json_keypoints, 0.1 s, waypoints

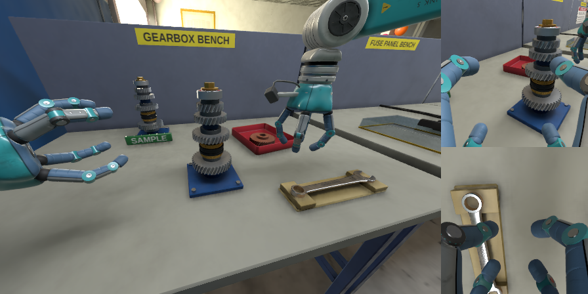R 352 -340 111, 0 1 -100, 49 -87 -1, 46, tips 0 -30 123, 30 0 123, 0 30 123, -30 0 123. L 438 30 170, 43 -90 -1, -64 -31 70, 90, tips 0 52 123, 51 0 123, 0 -51 124, -51 0 123. Base. Camera 158 -41 259, 79 -40 -46, -45 -89 0
{"right": {"points": [352.2, -341.0, 230.9, 335.5, -311.2, 111.2, 367.9, -368.5, 110.5], "thumb": [0.0, -29.6, 123.1], "index": [30.1, 0.0, 122.9], "middle": [0.0, 29.7, 122.9], "ring": [-29.6, 0.0, 122.9]}, "left": {"points": [386.5, 138.2, 171.3, 402.3, 12.6, 208.3, 472.8, 46.7, 131.6], "thumb": [0.0, 51.8, 123.3], "index": [51.4, 0.0, 123.1], "middle": [0.0, -51.2, 123.7], "ring": [-51.2, 0.0, 123.5]}, "base": [0.0, 0.0, 0.000]}

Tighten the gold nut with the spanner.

{"right": {"points": [353.4, -340.7, 230.6, 336.9, -311.0, 110.9, 368.8, -368.4, 110.2], "thumb": [0.0, -29.4, 122.1], "index": [30.6, 0.0, 122.7], "middle": [0.0, 28.9, 122.9], "ring": [-29.7, 0.0, 122.9]}, "left": {"points": [387.6, 138.3, 170.8, 403.6, 12.7, 207.6, 473.7, 46.6, 131.2], "thumb": [0.0, 51.6, 123.2], "index": [51.7, 0.0, 123.1], "middle": [0.0, -50.7, 123.5], "ring": [-51.6, 0.0, 123.4]}, "base": [-7.0, -0.2, 0.003]}
